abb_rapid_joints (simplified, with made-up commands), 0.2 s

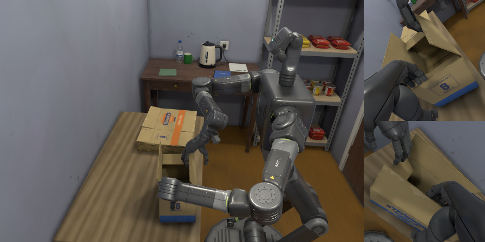R joints 83 -4 -92 102 55 -94 98, 338 144 229, -17 -1 -99, 98 12 -17, 60, tips 15 9 124, 21 84 126, 4 84 125, -13 85 121, -27 88 110. L joints 51 67 -60 88 119 -67 -77, 425 312 173, 2 -14 -99, -13 98 -14, 60, tips 15 -9 124, 21 -84 126, 4 -85 126, -12 -85 122, -27 -86 109. Torso joints 341. Base. Camera 344 1174 1042, 5 -86 -51, -100 -8 3
T_ROB_R: MoveAbsJ [83.4,-4.3,-91.7,102.1,55.5,-94.2,98.3], v10, fine, tool0;
T_ROB_R: g_MoveTo 59.8;
T_ROB_R: Set_thumb [15.0,9.5,124.3];
T_ROB_R: Set_index [20.8,84.2,125.6];
T_ROB_R: Set_middle [4.2,84.4,125.4];
T_ROB_R: Set_ring [-12.6,84.6,121.4];
T_ROB_R: Set_little [-27.2,88.0,109.5];
T_ROB_L: MoveAbsJ [51.0,66.7,-59.8,88.1,119.4,-66.6,-76.8], v10, fine, tool0;
T_ROB_L: g_MoveTo 60.3;
T_ROB_L: Set_thumb [14.8,-9.2,124.1];
T_ROB_L: Set_index [21.1,-84.1,125.8];
T_ROB_L: Set_middle [4.0,-85.0,125.8];
T_ROB_L: Set_ring [-12.5,-85.1,121.6];
T_ROB_L: Set_little [-27.5,-86.5,109.1];
Set_torso [341.3];
Set_base [0.0,0.0,0.0];

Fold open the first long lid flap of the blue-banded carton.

T_ROB_R: MoveAbsJ [83.7,-5.5,-95.3,106.9,47.9,-96.8,104.4], v100, fine, tool0;
T_ROB_R: g_MoveTo 60.0;
T_ROB_R: Set_thumb [15.2,9.3,124.3];
T_ROB_R: Set_index [20.7,84.5,125.6];
T_ROB_R: Set_middle [4.1,83.6,125.4];
T_ROB_R: Set_ring [-12.6,84.4,121.4];
T_ROB_R: Set_little [-27.2,88.1,109.5];
T_ROB_L: MoveAbsJ [51.0,66.8,-59.9,88.1,119.3,-66.6,-76.7], v10, fine, tool0;
T_ROB_L: g_MoveTo 60.1;
T_ROB_L: Set_thumb [14.5,-9.4,124.1];
T_ROB_L: Set_index [21.2,-84.2,125.4];
T_ROB_L: Set_middle [4.1,-83.7,125.8];
T_ROB_L: Set_ring [-12.5,-84.7,121.6];
Set_base [0.0,0.1,0.0];
